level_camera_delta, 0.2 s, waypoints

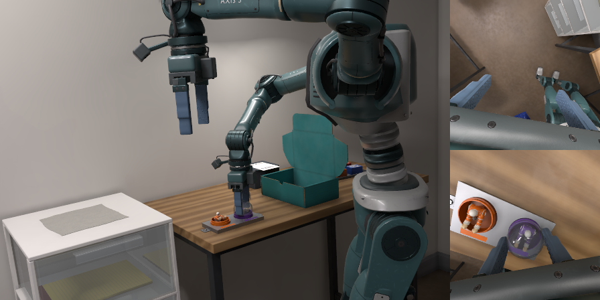R 17 462 1433, -1 100 1, 34 0 94, 58. L -64 116 880, 0 100 0, 20 0 98, 110. Base. Camera 501, -2 19 98, 100 8 0

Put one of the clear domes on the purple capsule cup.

R500500500500500500496 L500500500 B500500500
